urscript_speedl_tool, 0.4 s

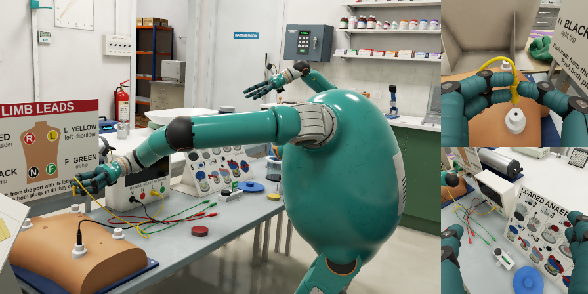R 137 140 1671, -85 50 -14, -16 0 99, 126, tips 0 -75 146, 12 74 147, -12 74 147. L -401 388 1114, -70 24 -67, -69 1 72, 4, tips 0 12 130, 12 -9 130, -12 -10 132. Base. Camera 558, 1 21 98, 100 -6 0

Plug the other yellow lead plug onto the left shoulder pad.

speedl(in_tool([0.000, 0.000, 0.000, 0.00, 0.00, 0.00]), a=5) # right
rq_move(0) # right
set_thumb([0.000, 0.000, 0.000]) # right
set_index([0.000, 0.000, 0.000]) # right
set_middle([0.000, 0.000, 0.000]) # right
speedl(in_tool([-0.028, 0.009, -0.001, 0.00, 0.07, 0.08]), a=5) # left
rq_move(255) # left
set_thumb([0.000, 0.000, 0.000]) # left
set_index([0.000, 0.000, 0.000]) # left
set_middle([0.000, 0.000, 0.000]) # left
set_base([0.000, 0.000, 0.000])
